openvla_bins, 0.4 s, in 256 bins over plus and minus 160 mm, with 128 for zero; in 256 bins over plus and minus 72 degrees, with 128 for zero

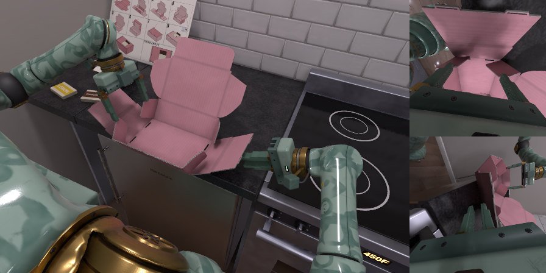R 111 62 656, -82 3 57, -36 -79 -49, 16. L -220 -88 748, 20 79 57, 59 -57 58, 107. Base. Camera 548, 3 -73 -68

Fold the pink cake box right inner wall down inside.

116 115 123 128 127 129 101 143 133 124 128 117 119 240 128 128 128
